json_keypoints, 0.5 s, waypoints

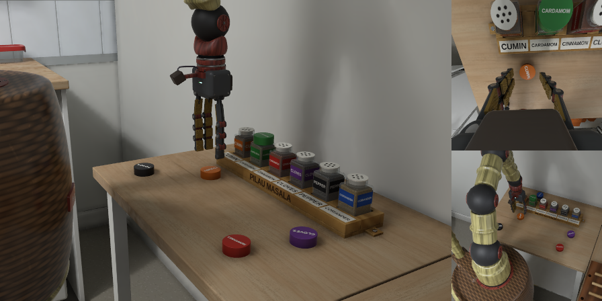R 471 319 74, 1 0 -100, 37 -93 0, 62. Base. Camera 325 -761 416, 16 94 -31, 99 -16 1
{"arm": {"points": [470.3, 318.1, 194.1, 456.5, 356.7, 74.1, 486.5, 280.3, 74.1]}, "base": [0.0, 0.0, 0.000]}

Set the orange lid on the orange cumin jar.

{"arm": {"points": [466.9, 314.4, 155.3, 452.6, 353.3, 35.5, 482.7, 276.9, 35.2]}}
